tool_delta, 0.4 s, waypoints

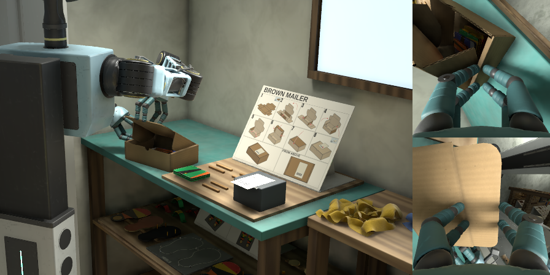R -198 540 2038, -30 90 -31, -62 -43 -66, 57, tips 18 -36 131, 19 37 131, -19 39 131, -19 -31 131. L -261 639 2164, 69 71 -17, -69 71 16, 4, tips 18 10 131, 19 -10 131, -19 -10 131, -19 10 131. Base. Camera 1561, 0 28 96, 100 -2 0

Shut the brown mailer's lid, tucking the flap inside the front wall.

R500498501500501498495t500499500i500498499m500496499r500495500 L500508507498500501496t501499500i500523489m500499500r500500500 B500500500
